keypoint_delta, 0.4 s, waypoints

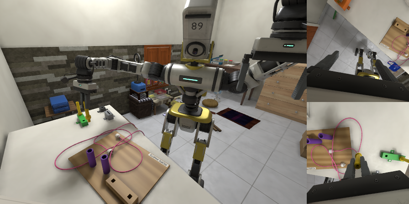R -333 318 610, -8 98 -15, -87 0 49, 16. L 294 117 331, 0 100 0, -90 0 43, 110. Base. Camera 526, 1 43 90, 100 -2 0

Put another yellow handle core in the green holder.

R410519611485499509513499496 L500500500500500500500500500 B500500500
